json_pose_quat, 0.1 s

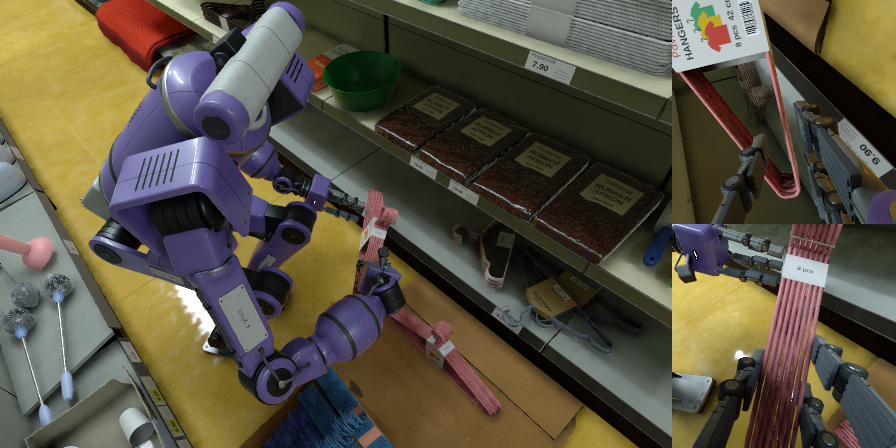R 404 116 250, -37 72 -58, 89 12 -43, 41. L 309 347 240, 90 7 -43, -44 1 -90, 34. Camera 639 -651 1340, -25 62 -74, 96 26 -11
{"right": {"position": [0.404, 0.116, 0.250], "rotation": [0.442, -0.653, -0.603, -0.122], "gripper": 0.041}, "left": {"position": [0.309, 0.347, 0.240], "rotation": [0.398, -0.609, 0.589, -0.352], "gripper": 0.034}}

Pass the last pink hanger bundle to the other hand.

{"right": {"position": [0.408, 0.102, 0.255], "rotation": [0.421, -0.628, -0.636, -0.155], "gripper": 0.028}, "left": {"position": [0.285, 0.345, 0.259], "rotation": [0.376, -0.628, 0.572, -0.370], "gripper": 0.074}}
